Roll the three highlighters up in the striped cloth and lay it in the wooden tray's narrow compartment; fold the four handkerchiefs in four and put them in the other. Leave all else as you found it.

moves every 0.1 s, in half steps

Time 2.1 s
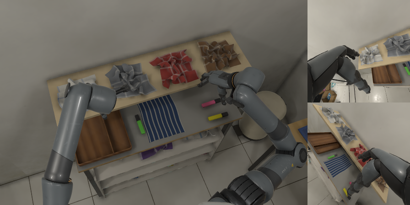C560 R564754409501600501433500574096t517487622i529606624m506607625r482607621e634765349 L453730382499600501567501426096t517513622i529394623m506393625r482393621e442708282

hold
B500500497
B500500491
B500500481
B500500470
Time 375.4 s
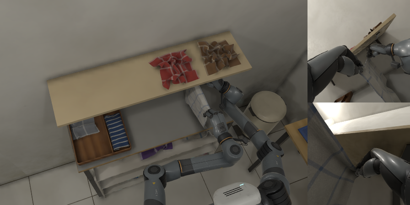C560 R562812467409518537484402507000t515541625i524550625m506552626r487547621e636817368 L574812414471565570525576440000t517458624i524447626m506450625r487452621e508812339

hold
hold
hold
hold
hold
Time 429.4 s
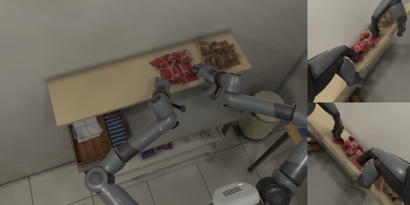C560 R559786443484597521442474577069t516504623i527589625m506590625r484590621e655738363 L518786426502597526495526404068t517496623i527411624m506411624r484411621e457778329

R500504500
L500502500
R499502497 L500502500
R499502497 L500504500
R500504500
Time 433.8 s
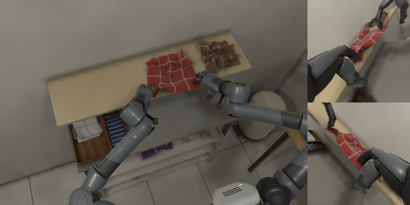C560 R562787433484596521442473577069t516504623i527590625m506589624r484590621e662741358 L500788416508596525472526408068t517495623i527411624m506411624r484411621e444780311

L486502497498510499500
L488502498498510499500
L492502499500508500500
L494502500500504500500
hold
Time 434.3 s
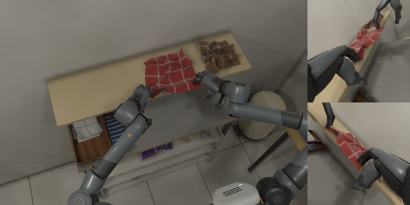C560 R562787433484596521442473577069t516504623i527590625m506589625r484590621e662741358 L498788415510596524466526410068t517495623i527411624m506411624r484411621e444780309

hold
Rm500499501
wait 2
Rm500499500 L502490501500498500500i500501500r500501500
L504480501500494500500
L511482506499486502500
L516492510497480501500
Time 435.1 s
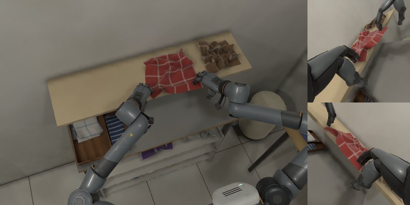C560 R562787433484596521442473577069t516504623i527590625m506589625r484590621e662741358 L498785416508597525471526408067t517495623i527412624m506412624r484411621e444779311

L517498510498478499500
L516502510500478500500
Rm500499500 L516500510500478500500
Rm500500501 L515502512500480500500
Rm500501500 L511508510499484502500
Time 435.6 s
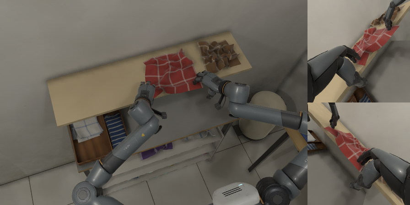C560 R562787433484596521442473577069t516504623i527590625m506589625r484590621e662741358 L503784419503597525491526404067t517495623i527412624m506412624r484411621e447779316

Rm500501500 L508516507499490502500
Rm500500499 L503512503500494500500
Rm500499500
L500500500
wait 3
L500502500
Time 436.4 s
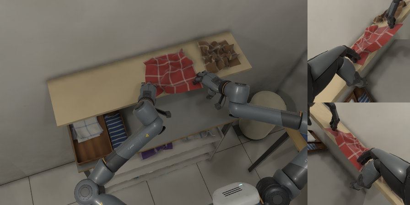C560 R562787433484596521442473577070t516504623i527590625m506590624r484590621e662741358 L504787419501597525496525403067t517495623i527412624m506412624r484411621e448779318

hold
Rm500500501 L499504502
hold
L500504500
Rm500499501 L501504498500502500500
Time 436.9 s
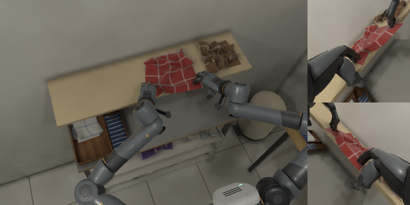C560 R562787433484596521442473577070t516504623i527590625m506590625r484590621e662741358 L504787419501597525496525403067t517495623i527412624m506412624r484411621e448780318

L501504496
L503504492500504500500
L503504491500504500500
L504504489498504499500
L504502489498504499500
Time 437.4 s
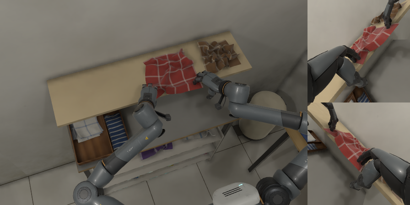C560 R562787433484596522442473577069t516504623i527590625m506590625r484590621e662741358 L505787417502597526492526404068t517495623i527412624m506411624r484411621e447780316

L501504490498504499500
L501504490500506500500
Rm500499500 L503504491
L502502494498502499500m500503500
Rm500500499 Lm500503501
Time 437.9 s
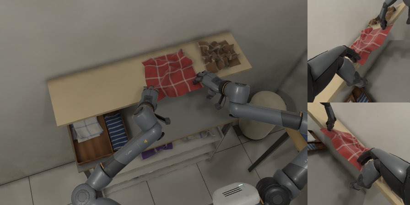C560 R562787433484596521442473577069t516504623i527590625m506590625r484590621e662741358 L505787414503596526489526404068t517495623i527412624m506410624r484411621e446780314

hold
hold
Rm500499500 L500504500m500503500
Rt500501500i500499500r500499500 Lt500499500m500504500r500501500
R499500502502500501500m500498501 L502502501502496501500
R499498502505500504500t500502500i500498500m500497501r500498500 L506502502508492501500t500498500i500502500r500502500
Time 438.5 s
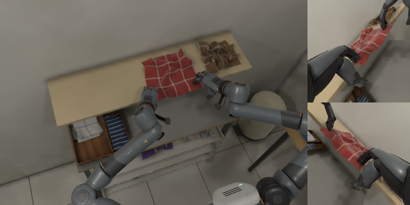C560 R562787433484596522442473577069t516504623i527589625m506590624r484589621e662741358 L506787414503596527490527404066t517495623i527412624m506412625r484412621e446781314

R499498502511500510500t501506500i500498500m500498500r501494500 L509502503515490499500t500494500i500504500m500501499r501506500
R499500502518500515500t500503500m500498500r500498500 L511502506522492499500t500497500m500502499r500502500
R497504501522498516500t500504500i500498500r500495500 L510504508526496499500t500494500i500503500r501506500
R495508502522498516500t500509500i500495500m500496500r500495500 L508508507528498499500t500498500i500502500m500503500r500501500
R493510502520500516500t500502500i500496500r500498500 L508510507526500499500t500496500i500503500m500501500r500505500
